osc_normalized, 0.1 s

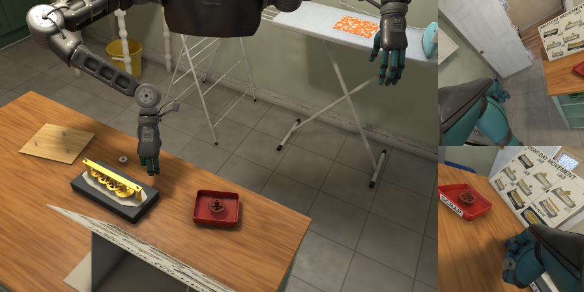R 484 -153 56, 0 0 -100, 100 5 0, 18, tips 15 31 124, 23 63 125, 6 63 125, -10 42 57. L 381 467 377, 0 0 -100, -100 0 0, 96, tips 15 12 123, 21 -106 124, 4 -106 125, -13 -107 122. Base. Camera 1291 45 906, -73 0 -68, -3 100 3

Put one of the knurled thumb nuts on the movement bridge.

[-0.001, 0.000, 0.028, 0.000, 0.000, 0.000, 0.94, 0.000, 0.000, 0.000, 0.000, 0.000, 0.000, 0.000, 0.000, 0.000, -0.003, 0.008, -0.006, 0.000, 0.000, 0.000, 0.000, 0.000, 0.000, -1.00, 0.000, 0.000, 0.000, 0.000, 0.000, 0.000, 0.000, 0.000, 0.000, 0.000, 0.000, 0.000, 0.000, 0.000, 0.000]
